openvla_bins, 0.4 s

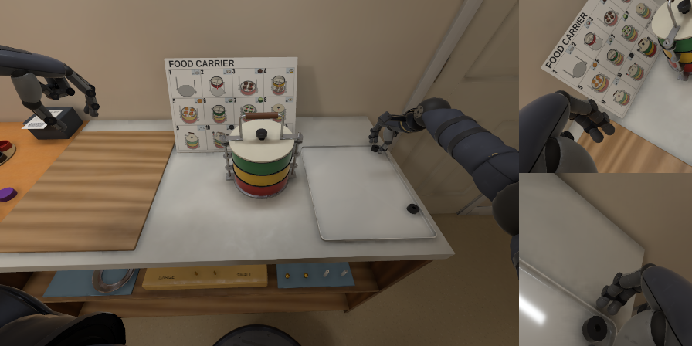R 414 -98 753, 0 67 74, -3 -74 67, 41, tips 15 19 124, 24 75 125, 6 75 125, -10 40 66, -21 39 60. L -353 -108 410, 0 67 74, -50 64 -58, 42, tips 14 -18 125, 24 -75 125, 6 -75 125, -10 -40 66, -21 -39 60. Base. Head 12 48. Camera 1384, 0 -67 -74

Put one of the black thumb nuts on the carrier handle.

128 133 133 128 128 128 111 128 128 128 128 128 128 128 128 128 128 128 128 128 128 128 128 128 128 128 128 128 111 128 128 128 128 128 128 128 128 128 128 128 128 128 128 128 128 128 128 128 128
